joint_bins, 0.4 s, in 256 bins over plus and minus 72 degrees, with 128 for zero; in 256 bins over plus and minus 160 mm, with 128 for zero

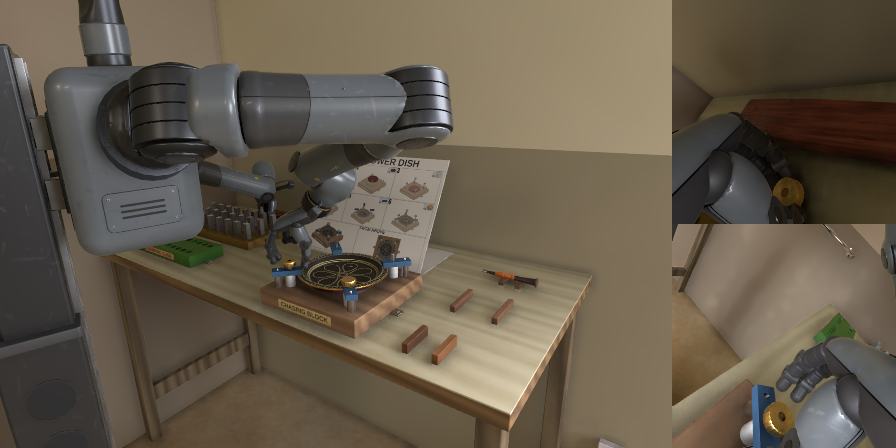R joints 82 43 -93 119 110 -36 -52, 352 83 104, 1 10 -100, -57 82 7, 56, tips 17 10 123, 27 83 125, 6 83 124, -13 41 66. L joints 19 66 -36 68 34 -60 87, 543 650 17, 0 0 -100, -33 -94 0, 22, tips 17 -27 123, 25 -66 124, 6 -65 124, -13 -41 60. Torso joints 686. Base. Camera -27 -775 469, 48 82 -29, 85 -52 -4

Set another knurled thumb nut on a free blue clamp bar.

130 123 128 124 128 126 131 151 128 128 128 128 128 128 128 128 128 128 128 128 128 128 128 128 128 128 128 19 128 128 128 128 128 128 128 128 128 128 127 126 128 128 128 128
